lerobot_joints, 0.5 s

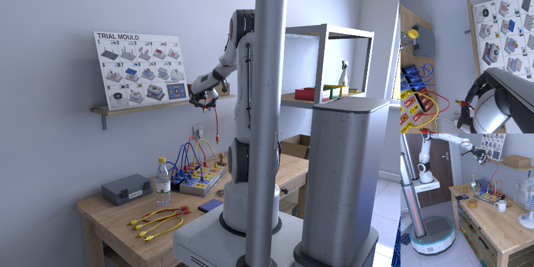R joints 46 14 94 -118 -47 72, 611 -429 407, 32 -51 -80, 85 52 1, 0, tips 27 51 155, 27 80 156, 9 64 88, -14 61 79, -31 59 72. Torso joints 554. Base. Camera -335 634 641, 66 -71 -25, -74 -68 0
{"j1.pos": 46.4, "j2.pos": 14.0, "j3.pos": 93.9, "j4.pos": -118.0, "j5.pos": -46.7, "j6.pos": 71.8, "grip.pos": 0, "thumb_x.pos": 27.3, "thumb_y.pos": 50.7, "thumb_z.pos": 155.0, "index_x.pos": 26.7, "index_y.pos": 79.5, "index_z.pos": 155.8, "middle_x.pos": 9.2, "middle_y.pos": 64.1, "middle_z.pos": 88.2, "ring_x.pos": -14.2, "ring_y.pos": 61.3, "ring_z.pos": 78.7, "little_x.pos": -31.5, "little_y.pos": 59.5, "little_z.pos": 71.7, "t1.pos": 554.3, "forward.pos": 0.0, "left.pos": 0.0, "turn_left.pos": 0.0}

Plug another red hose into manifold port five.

{"j1.pos": 46.6, "j2.pos": 18.1, "j3.pos": 100.5, "j4.pos": -108.1, "j5.pos": -39.6, "j6.pos": 54.9, "grip.pos": 0, "thumb_x.pos": 28.3, "thumb_y.pos": 72.2, "thumb_z.pos": 143.9, "index_x.pos": 30.1, "index_y.pos": 59.1, "index_z.pos": 142.4, "middle_x.pos": 9.2, "middle_y.pos": 64.1, "middle_z.pos": 88.7, "ring_x.pos": -14.5, "ring_y.pos": 61.3, "ring_z.pos": 78.4, "little_x.pos": -30.8, "little_y.pos": 59.7, "little_z.pos": 71.8, "t1.pos": 554.3, "forward.pos": 0.0, "left.pos": 0.0, "turn_left.pos": 0.0}
